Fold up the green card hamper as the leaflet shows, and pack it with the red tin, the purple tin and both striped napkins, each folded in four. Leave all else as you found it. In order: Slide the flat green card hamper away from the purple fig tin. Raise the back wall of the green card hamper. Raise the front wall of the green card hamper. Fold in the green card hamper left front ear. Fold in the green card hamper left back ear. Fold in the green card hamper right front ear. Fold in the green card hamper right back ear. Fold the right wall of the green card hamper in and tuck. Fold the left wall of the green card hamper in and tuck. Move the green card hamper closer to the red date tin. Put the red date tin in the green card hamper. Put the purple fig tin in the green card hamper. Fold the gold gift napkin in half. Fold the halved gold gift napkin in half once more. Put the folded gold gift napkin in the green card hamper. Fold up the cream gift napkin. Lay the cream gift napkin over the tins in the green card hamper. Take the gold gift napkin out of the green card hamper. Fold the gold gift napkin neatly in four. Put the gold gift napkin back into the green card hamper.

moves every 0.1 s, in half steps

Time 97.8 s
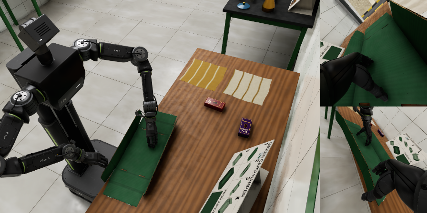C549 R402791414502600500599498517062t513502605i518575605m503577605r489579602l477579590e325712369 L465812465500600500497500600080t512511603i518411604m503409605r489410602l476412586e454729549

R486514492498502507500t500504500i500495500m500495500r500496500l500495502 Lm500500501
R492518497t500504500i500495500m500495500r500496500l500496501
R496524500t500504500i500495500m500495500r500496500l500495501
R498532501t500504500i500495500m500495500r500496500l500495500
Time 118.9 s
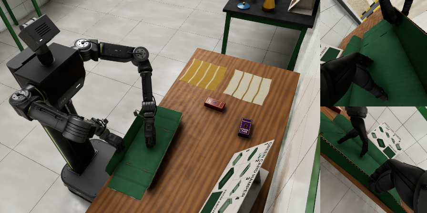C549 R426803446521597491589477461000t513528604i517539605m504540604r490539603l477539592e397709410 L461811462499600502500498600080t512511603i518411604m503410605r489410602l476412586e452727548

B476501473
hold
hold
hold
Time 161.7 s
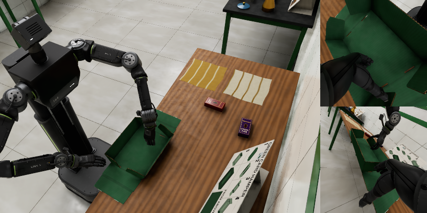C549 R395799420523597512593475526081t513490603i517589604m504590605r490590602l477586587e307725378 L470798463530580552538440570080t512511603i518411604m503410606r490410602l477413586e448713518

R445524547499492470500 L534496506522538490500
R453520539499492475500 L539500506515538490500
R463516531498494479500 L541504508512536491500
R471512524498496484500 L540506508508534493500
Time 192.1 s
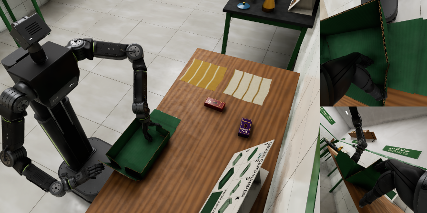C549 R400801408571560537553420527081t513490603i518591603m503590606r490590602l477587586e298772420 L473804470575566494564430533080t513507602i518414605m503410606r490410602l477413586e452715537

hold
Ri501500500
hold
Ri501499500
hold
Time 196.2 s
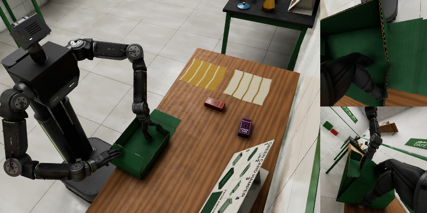C549 R419793424545582536564443551081t513490603i518592603m503589605r490590602l477587586e314766403 L473804470575566494564430533080t513508603i518414605m503410606r490410602l477413586e452715537

Ri500497501m500501501 Li507477487
Li507477487
Ri500498501 Li507477487
Rm500502500 Li507477487
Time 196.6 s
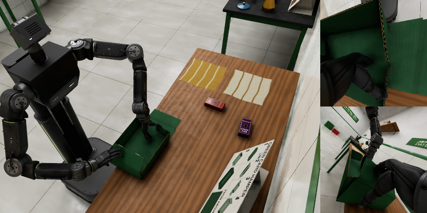C549 R420793424544582536564443552081t513490603i518590604m503588606r490590602l477587586e315765402 L473804470575566494564430533080t513508603i518414605m503410606r490410602l477413586e452715537

Li507477487
Rm500503500 Li507477487
Li507477487
Li507477487
Li507477487
Li507477487
Rm501502499 Li507477487
Li507477487
Li507477487
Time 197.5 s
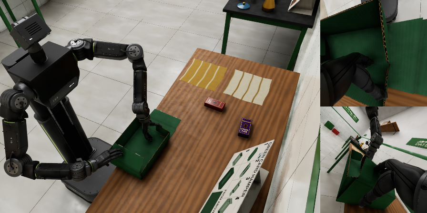C549 R420793424544582536564443552081t513490603i518589604m503590605r490590602l477587586e315765402 L473804470575566494564430533080t513508603i518414605m503410606r490410602l477413586e452715537

Li507477487
Li507477487
Li507477487
Rm500500501 Li507477487
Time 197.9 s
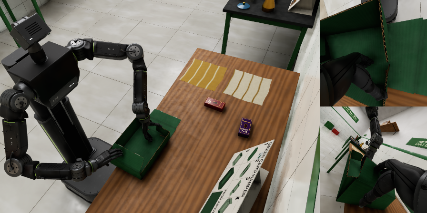C549 R420793424544582536564443552081t513490603i518589604m504591605r490590602l477587586e315765402 L473804470575566494564430533080t513508603i518414605m503410606r490410602l477413586e452715537

Rm500499501 Li507477487
Li507477487
Ri501499500 Li507477487
Rm500499500 Li507477486
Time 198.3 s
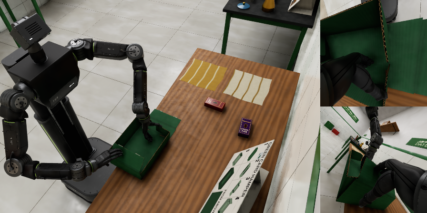C549 R420793424544582536564443552081t513490603i518589604m504591605r490590602l477587586e315765402 L473804470575566494564430533080t513508603i518414605m503410606r490410602l477413586e452715537

hold
Rm500498500
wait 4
Ri500499500m500498501
Rm500497501
hold
Ri499498501
Ri499496501
Ri499495502
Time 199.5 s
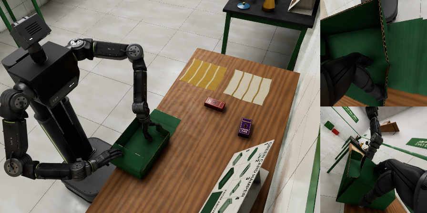C549 R420793424544582536564443552081t513490603i517588604m503590605r490590602l477587586e315765402 L473804470575566494564430533080t513508603i518414605m503410606r490410602l477413586e452715537

Ri500494502
R501502502i500494502m500497500
Ri500493501
hold
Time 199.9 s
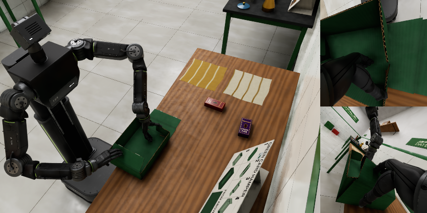C549 R420793424544582536564443552081t513490603i517585605m503587605r490590602l477587586e315765402 L473804470575566494564430533080t513508603i518414605m503410606r490410602l477413586e452715537

Rm500502500
Ri501495501 Li507476486
Ri501494502 Li507476486
Ri501493502 Li507476486
Li507476486
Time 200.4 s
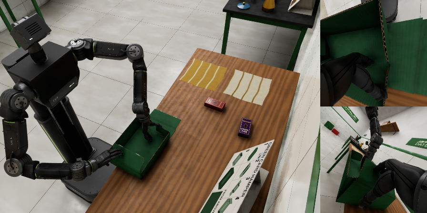C549 R420793424544582536564443552081t513490603i517583606m503589605r490590602l477587586e315765402 L473804470575566494564430533080t513508603i518414605m503410606r490410602l477413586e452715537

Ri501493501 Li507476486
Li507476486
Li507476486
Li507476486
Li507476486
R505500502497498503500t500505502m500495500r500494500l500496502 Li507476486
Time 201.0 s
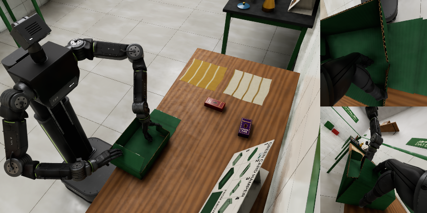C549 R420793424544582536564443552081t513490603i517581606m503589605r490590602l477587586e315765402 L473804470575566494564430533080t513508603i518414605m503410606r490410602l477413586e452715537

R509498501494494507500t500508501i500499500l500495502 Li507476486
R511496502491490510500t500507502i500498500m500499500r500492500l500496502 Li507476486
R513498499489488511500t500518503i499490500m500495500l499499501 Li507476486
R515500499490488512500t500529501i499484500m500491500 Li507476486
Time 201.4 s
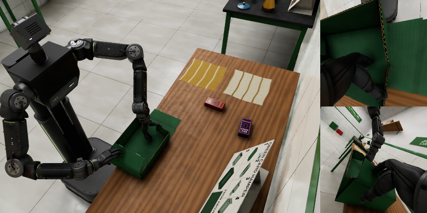C549 R421793424540585535564447557069t513500606i518578606m503585605r490581602l477580590e318764400 L473804470575566494564430533080t513508603i518414605m503410606r490410602l477413586e452715537

R511504496490488512500t501529500i499484500m500491500 Li507476486
R507506495491490510500t501520497m500493500 Li507476486
R503506497t499479498i501511499m500502500 Li507476486
Ri501515499 Li507476486
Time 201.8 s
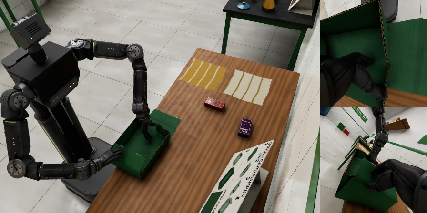C549 R422793424533588533563453562037t513523606i517568606m503576605r490580602l476581590e322762398 L473804470575566494564430533080t513508603i518414605m503410606r490410602l477413586e452715537

Rt499476499i501516498 Li507476486
R503502503i501511498 Li507476486
Ri501506498 Li507476486
Ri500501500 Li507476486
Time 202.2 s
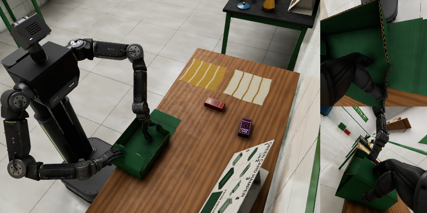C549 R422793423533589533563454563070t512500605i518585604m503579605r490580602l476581590e322762398 L473804470575566494564430533080t513508603i518414605m503410606r490410602l477413586e452715537

Ri500495501 Li507476486
Li507476486
Ri500496501m500502500 Li507476486
Ri500496501 Li507476486
Li507476486
Ri499495501 Li507476486
Rm500499500 Li507476486
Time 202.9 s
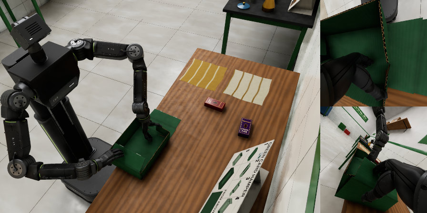C549 R422793424533589533563454563069t512499605i518582605m503580605r490580602l476581590e322762398 L473804470575566494564430533080t513508603i518414605m503410606r490410602l477413586e452715537

Ri500495501 Li507476486
Ri500495500 Li507476486
Ri500494500 Li507476486
Li507476486
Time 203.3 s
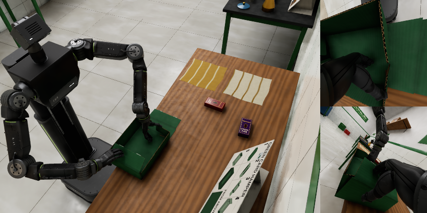C549 R422793424533589533563454563068t512499605i517580605m503579605r490580602l476581590e322762398 L473804470575566494564430533080t513508603i518414605m503410606r490410602l477413586e452715537

Li507476486
Li507476486
Ri500496501 Li507476486
Li507476486
Li507476486
Li507476486
Li507476486
Li507476486
Li507476486
Li507476486
Li507476486
Li507476486
Li507476486
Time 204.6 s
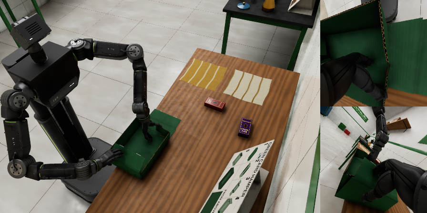C549 R422793424533589533563454563068t512499605i518579606m503579605r490580602l476581590e322762398 L473804470575566494564430533080t513508603i518414605m503410606r490410602l477413586e452715537

Li507476486
Ri501496501 Li507476486
Li507476486
Li507476486
Li507476486
R503504501495498504500
R504504500491496510500i500497500
R506506500488494513500 Li507476486
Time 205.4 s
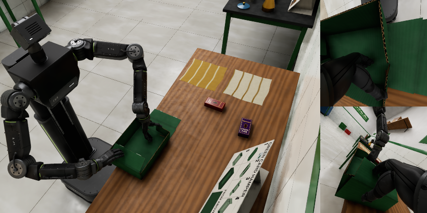C549 R422793424531590532563456564068t512499605i518579606m503579605r490580602l476581590e323762398 L473804470575566494564430533080t513508603i518414605m503410606r490410602l477413586e452715537

R506506500484494515500
R507508502484494515500e526480484
R507508502482494515500
R509510501482494515500
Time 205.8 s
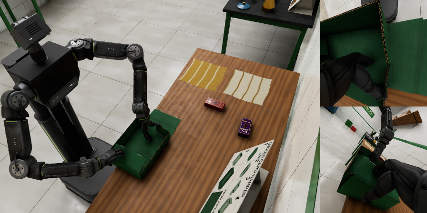C549 R423794424523594526563465569068t512499605i518579605m504580605r490580602l476581590e327759396 L473804470575566494564430533080t513508603i518413605m503410606r490410602l477413586e452715537

R509510501482494515500
R507508502487496511500
R504506500
hold
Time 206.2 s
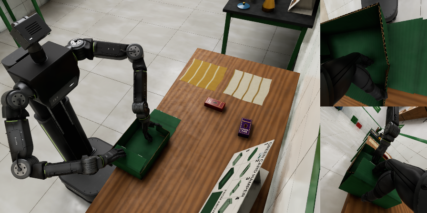C549 R424795424517597519563474573067t512499605i518578605m504580605r490580602l476581590e330757394 L473804470575566494564430533080t513508603i517414605m503410606r490410602l477413586e452715537

Rm499500501
Ri499499501
hold
Ri499500500
